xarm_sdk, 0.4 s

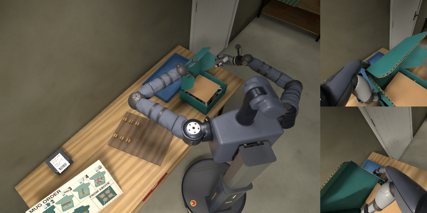R 637 -83 283, 6 91 -40, 90 -23 -36, 96, tips 15 -12 123, 24 106 124, 7 108 125, -10 40 66, -21 39 60. L 581 135 298, 12 -41 -91, -96 -28 0, 61, tips 15 -9 124, 23 -84 125, 6 -85 126, -10 -40 66, -21 -39 60. Base. Camera -395 408 1451, 54 -5 -84, -17 -98 -6
right.set_servo_cartesian([636.6, -83.1, 282.7, -137.9, -57.1, 38.8])
right.set_gripper_position(850)
right.move_thumb(14.8, -12.4, 122.5)
right.move_index(24.0, 105.8, 124.1)
right.move_middle(6.7, 107.8, 125.1)
right.move_ring(-10.2, 39.9, 66.0)
right.move_little(-21.3, 39.5, 59.5)
left.set_servo_cartesian([580.6, 134.9, 298.5, -180.0, -25.1, -73.6])
left.set_gripper_position(537)
left.move_thumb(15.1, -8.8, 123.8)
left.move_index(23.4, -84.4, 125.4)
left.move_middle(5.9, -84.5, 125.5)
left.move_ring(-9.7, -40.4, 65.6)
left.move_little(-21.4, -39.1, 59.6)
base.move(0.0, 0.0, 0.0)

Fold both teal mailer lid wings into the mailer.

right.set_servo_cartesian([622.1, -75.6, 286.3, -129.9, -55.2, 38.3])
right.move_thumb(14.9, -12.5, 122.5)
right.move_index(24.0, 105.5, 124.2)
right.move_middle(5.7, 104.8, 125.2)
right.move_ring(-10.3, 40.1, 65.4)
right.move_little(-21.0, 39.5, 59.6)
left.set_servo_cartesian([582.4, 133.1, 298.5, -179.9, -25.1, -73.3])
left.set_gripper_position(514)
left.move_thumb(17.1, -11.8, 124.8)
left.move_index(23.3, -83.6, 125.4)
left.move_ring(-9.8, -40.4, 65.7)
left.move_little(-21.2, -39.1, 59.6)
